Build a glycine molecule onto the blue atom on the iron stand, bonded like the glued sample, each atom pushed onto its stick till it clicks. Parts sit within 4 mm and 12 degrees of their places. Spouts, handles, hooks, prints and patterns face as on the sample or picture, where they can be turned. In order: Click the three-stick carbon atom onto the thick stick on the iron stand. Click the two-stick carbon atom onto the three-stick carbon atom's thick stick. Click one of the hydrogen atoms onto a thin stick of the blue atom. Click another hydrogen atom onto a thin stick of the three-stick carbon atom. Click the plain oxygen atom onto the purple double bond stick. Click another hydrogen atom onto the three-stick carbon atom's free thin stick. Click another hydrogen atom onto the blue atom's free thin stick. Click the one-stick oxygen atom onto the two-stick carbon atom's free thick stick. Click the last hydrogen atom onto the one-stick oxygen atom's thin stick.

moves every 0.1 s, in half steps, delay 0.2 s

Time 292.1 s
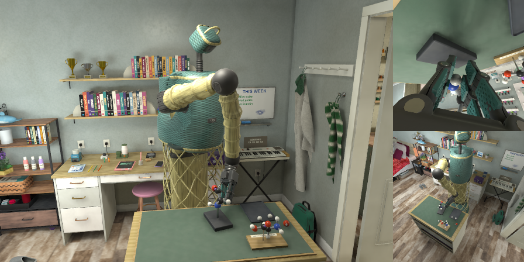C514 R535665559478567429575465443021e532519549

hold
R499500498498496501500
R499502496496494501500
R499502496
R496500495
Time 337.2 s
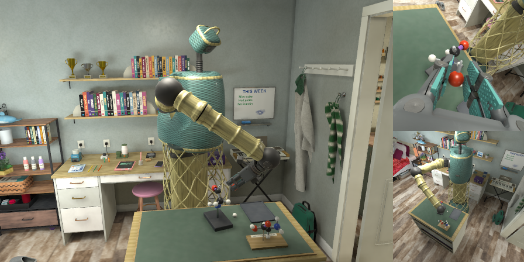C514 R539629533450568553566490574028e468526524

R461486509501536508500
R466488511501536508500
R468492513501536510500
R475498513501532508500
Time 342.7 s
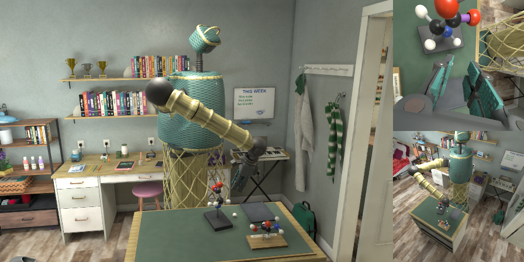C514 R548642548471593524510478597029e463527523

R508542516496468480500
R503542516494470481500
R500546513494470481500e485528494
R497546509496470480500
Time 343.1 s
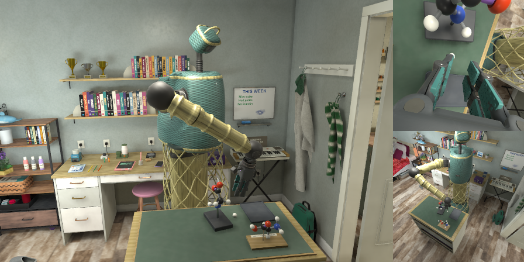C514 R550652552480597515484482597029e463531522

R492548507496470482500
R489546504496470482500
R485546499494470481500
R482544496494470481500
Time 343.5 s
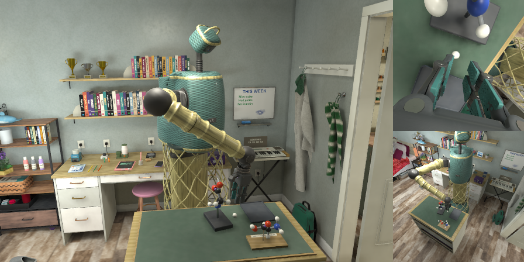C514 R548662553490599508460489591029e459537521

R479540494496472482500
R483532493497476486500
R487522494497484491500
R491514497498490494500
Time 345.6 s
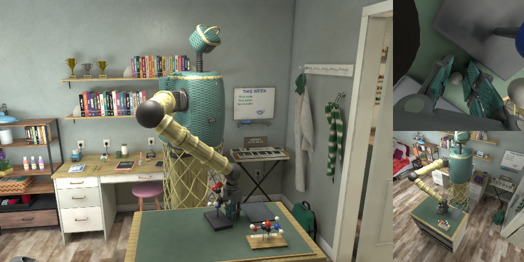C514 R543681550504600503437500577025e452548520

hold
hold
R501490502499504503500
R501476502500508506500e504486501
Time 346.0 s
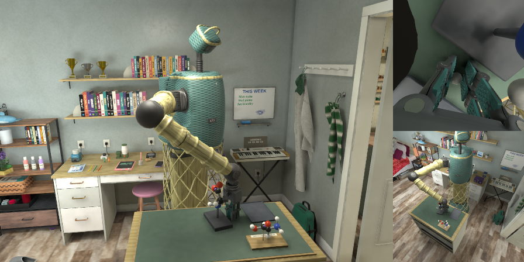C514 R543681550504600503437500577020e452548520

R499456504499512511500e507474502
R497440505499518517500e511464503
R496426508501524521500e523450505
R497416509502528525500e525440506
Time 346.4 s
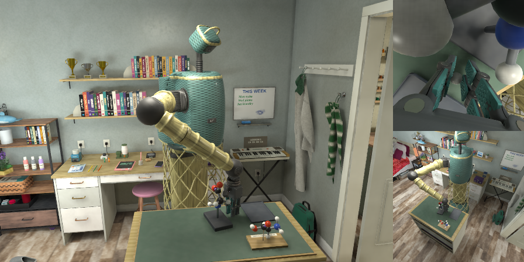C514 R542673550497600503444496583020e453543521

R494412513502530525500e524440509
R490414514500528525500e518444509
R488416515500528525500
R487418517503530527500
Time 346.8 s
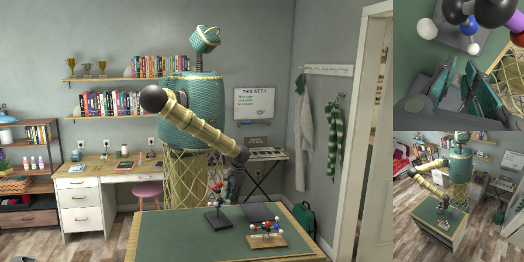C514 R541654553481598506465488593020e457530522

R485420518503530527500
R483422518503528527500
R482424521501528527500
R480426522500528525500
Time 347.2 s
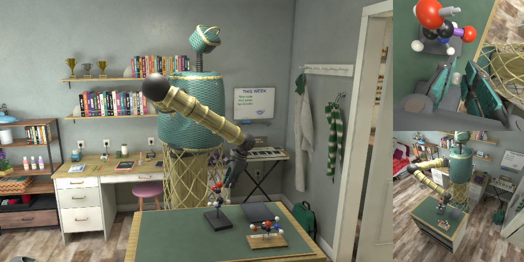C514 R537637557465593513488482598020e459519525

R478430522502530525500
R476432523503530527500
R475436521503530527500
R475440521500530525500
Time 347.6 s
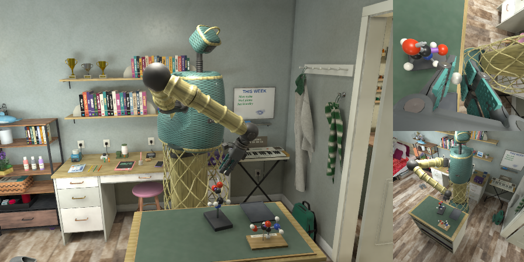C514 R532622562453585522513482597020e460510528

R475446519500528525500
R472450518502528525500e488480508
R471458514502530525500
R472466510502530525500
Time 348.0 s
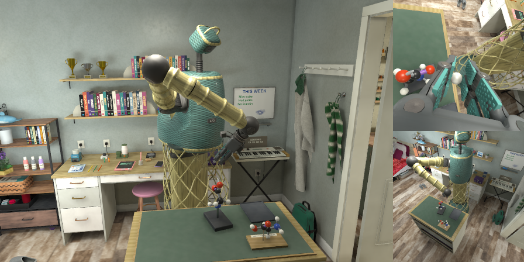C514 R526610566444576534536486592020e458503530

R475478502503528527500
R479492494503528527500
R486504484500528525500
R491518473499528523500
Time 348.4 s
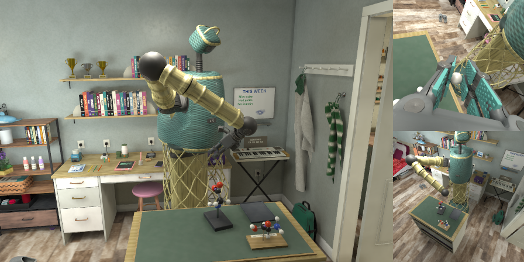C514 R521605567440564548558494581020e456501531

R497530465499528523500
R503538459500528525500
R510544454502526525500
R514548453501526521500
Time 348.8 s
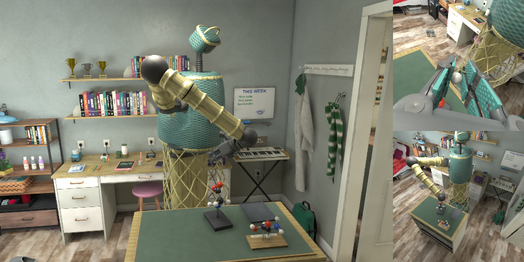C514 R520610559441553561574506567020e459506529

R515544457500522519500
R511536465499518515500
R509524478499512511500
R506514487499506504500
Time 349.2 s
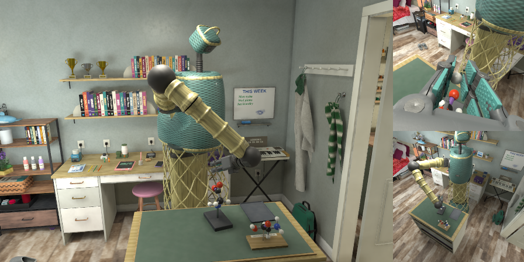C514 R523620550445544571583517553020e466515526

R503506497499502503500
hold
hold
hold
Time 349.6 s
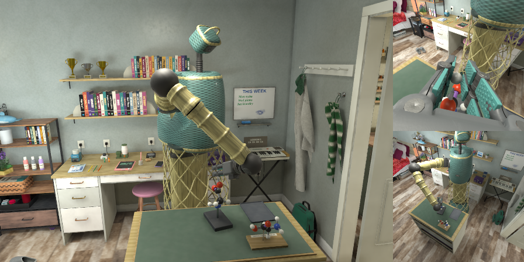C514 R523622548446542573584520551020e468517526

R501502497497500499500
R503506495
R504508494497500499500
R504508494
R504506492
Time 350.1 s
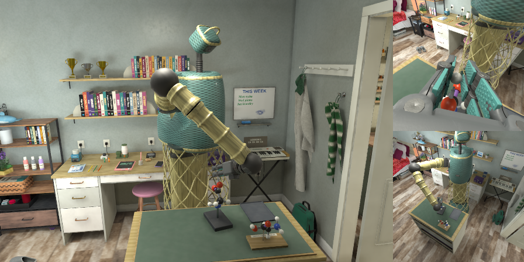C514 R524623547447544572584520550020e468517526

R502506493
R504506492
R504506492
hold
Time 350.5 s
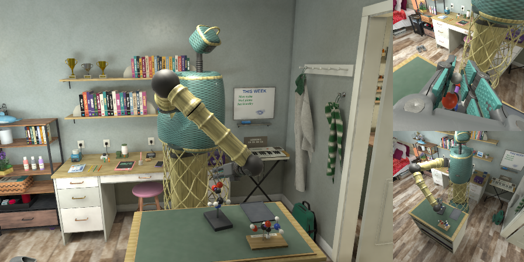C514 R524624546447544572584520550020e469519525

hold
R504504492500500500500
R505504490
hold
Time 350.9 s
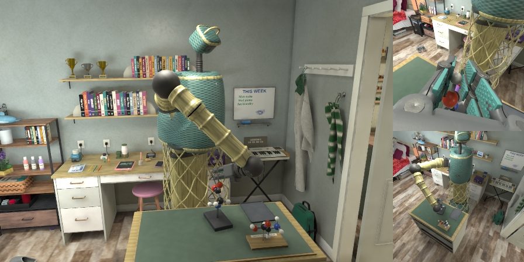C514 R524624545447543573584520550020e469519525

hold
R501500497497500499500
R501498502
R501498502
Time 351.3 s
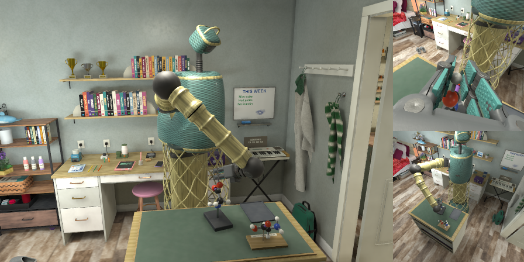C514 R524624545446542573584520550020e469520525

hold
hold
R500498500500500500510
R500498500500500500509
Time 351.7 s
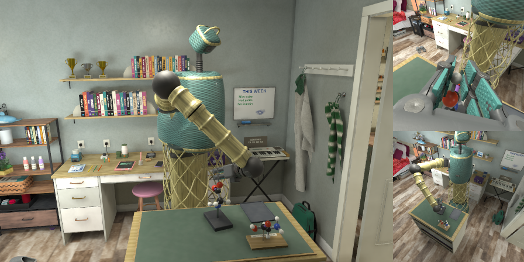C514 R524624545447543573584520550020e469519525

hold
hold
hold
hold
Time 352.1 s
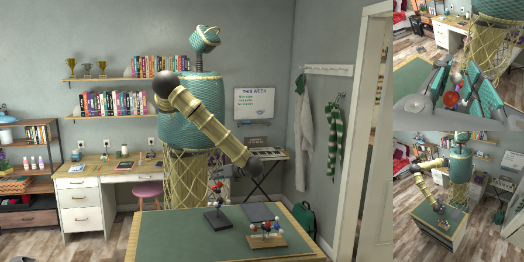C514 R524624545447543573584519550030e469519525

R503496497
R508490493
R515476489
R518462485500500500540
R522446484500500500540
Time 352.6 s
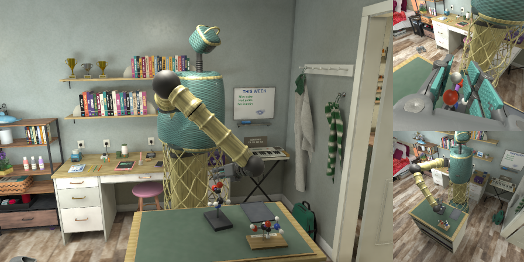C514 R526622544447543573584519550030e470518526

R523434488500500500540e499470509
R523430492500500500540e497470509
R520436496500500500538
R512454498
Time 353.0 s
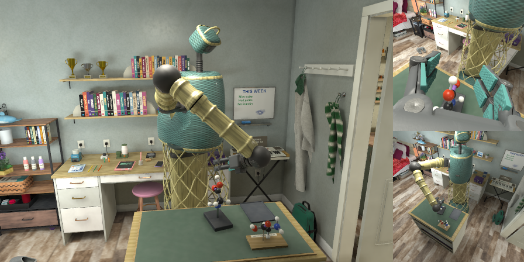C514 R531608541447543573584519550085e470512528

R508472499
R504488501
hold
hold
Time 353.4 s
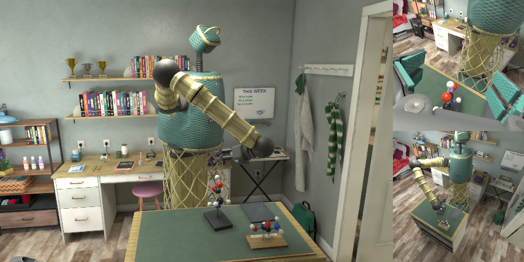C514 R533601541447543573584519550112e470508529

hold
hold
hold
hold
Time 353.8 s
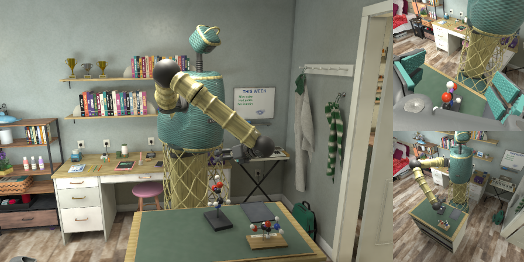C514 R533601541447543573584519550112e470508529

hold
hold
hold
hold
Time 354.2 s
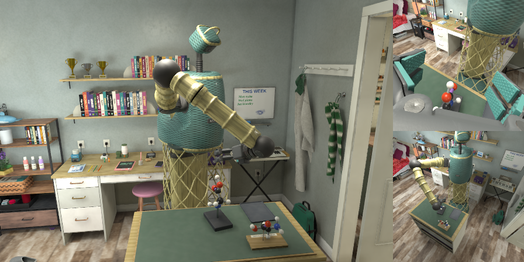C514 R533601541447543573584519550112e470508529

done
